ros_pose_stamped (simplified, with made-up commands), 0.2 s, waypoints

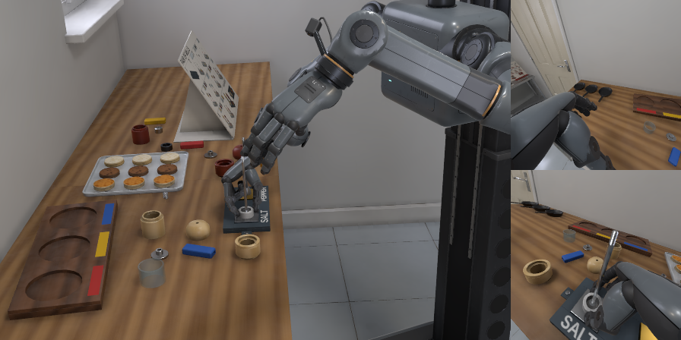R 537 -50 885, 1 41 -91, 98 -17 -7, 17, tips 16 23 123, 25 68 125, 6 45 64, -14 43 57. L 599 338 1205, 15 -43 -89, -91 -41 5, 96, tips 17 13 122, 29 -106 123, 6 -107 125, -18 -107 121. Base. Camera 973 1288 1610, -30 -86 -41, -93 35 -6
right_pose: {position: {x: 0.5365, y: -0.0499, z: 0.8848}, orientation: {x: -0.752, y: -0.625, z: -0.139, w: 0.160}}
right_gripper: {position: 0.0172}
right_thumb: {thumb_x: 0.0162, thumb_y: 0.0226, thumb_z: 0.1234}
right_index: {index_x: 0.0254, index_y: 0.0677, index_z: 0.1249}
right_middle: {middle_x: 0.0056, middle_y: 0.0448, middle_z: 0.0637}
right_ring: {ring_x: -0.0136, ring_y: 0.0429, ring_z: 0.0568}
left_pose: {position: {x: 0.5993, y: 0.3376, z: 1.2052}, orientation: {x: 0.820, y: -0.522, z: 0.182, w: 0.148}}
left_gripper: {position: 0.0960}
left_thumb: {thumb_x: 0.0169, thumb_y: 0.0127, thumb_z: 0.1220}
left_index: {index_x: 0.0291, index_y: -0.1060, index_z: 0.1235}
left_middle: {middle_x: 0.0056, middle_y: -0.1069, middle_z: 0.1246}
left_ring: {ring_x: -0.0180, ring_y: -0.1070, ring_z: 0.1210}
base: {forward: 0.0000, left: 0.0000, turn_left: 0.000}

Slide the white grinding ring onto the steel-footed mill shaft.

right_pose: {position: {x: 0.5363, y: -0.0507, z: 0.8824}, orientation: {x: -0.752, y: -0.624, z: -0.139, w: 0.160}}
right_gripper: {position: 0.0021}
right_thumb: {thumb_x: 0.0182, thumb_y: 0.0315, thumb_z: 0.1214}
right_index: {index_x: 0.0244, index_y: 0.0587, index_z: 0.1229}
right_middle: {middle_x: 0.0056, middle_y: 0.0449, middle_z: 0.0637}
right_ring: {ring_x: -0.0135, ring_y: 0.0430, ring_z: 0.0568}
left_pose: {position: {x: 0.5993, y: 0.3378, z: 1.2052}, orientation: {x: 0.820, y: -0.522, z: 0.182, w: 0.148}}
left_thumb: {thumb_x: 0.0168, thumb_y: 0.0126, thumb_z: 0.1220}
